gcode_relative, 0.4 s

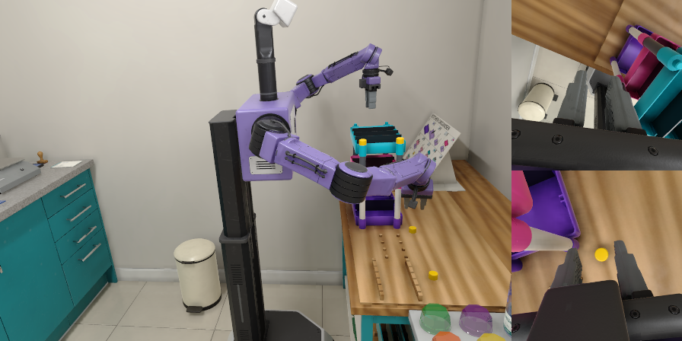R 540 -55 940, 8 53 -85, 99 -16 -1, 41. L 440 361 1217, 0 -1 -100, 24 -97 1, 25. Base. Camera 232 -1342 1550, -17 93 -33, 98 15 -9

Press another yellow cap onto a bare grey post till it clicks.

T1 G91 G1 X-0.4 Y-0.2 Z-41.0
